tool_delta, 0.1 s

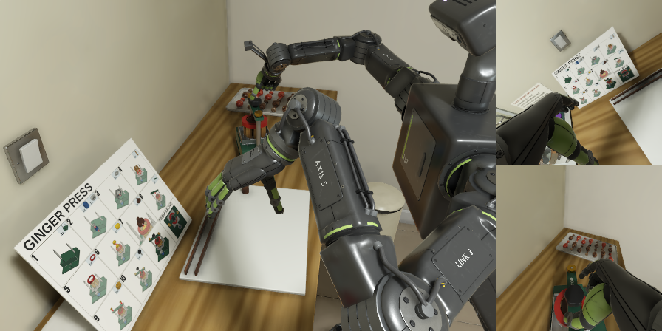R 23 494 1258, -43 89 14, 30 -1 96, 47, tips 15 4 124, 15 89 125, 7 43 74, -10 40 66, -21 39 59. L -7 429 535, 0 100 0, 99 0 -10, 96, tips 15 12 123, 21 -106 124, 4 -106 125, -13 -107 122, -28 -104 102. Base. Camera 736, -1 54 84, 100 1 0

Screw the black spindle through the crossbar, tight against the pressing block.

R497488473502487484500t500501500i500500500m500500500r500500500l500500500 L500500500 B500500500
